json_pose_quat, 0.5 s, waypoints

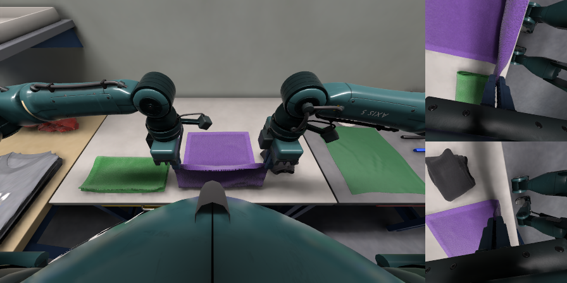R 329 -154 953, -3 0 -100, -100 1 3, 4. L 329 99 952, -4 0 -100, -100 0 4, 5. Base. Head 0 50. Camera 106 0 1310, 64 0 -77, 0 -100 0
{"right": {"position": [0.329, -0.154, 0.953], "rotation": [0.012, 0.705, -0.709, -0.011], "gripper": 0.004}, "left": {"position": [0.329, 0.099, 0.952], "rotation": [0.012, 0.706, -0.708, -0.015], "gripper": 0.005}, "base": [0.000, 0.000, 0.000], "head": [-0.001, 0.872]}

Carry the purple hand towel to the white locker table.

{"right": {"position": [0.385, -0.155, 0.874], "rotation": [0.110, 0.697, -0.700, -0.108], "gripper": 0.000}, "left": {"position": [0.386, 0.098, 0.874], "rotation": [0.108, 0.700, -0.697, -0.111], "gripper": 0.007}}
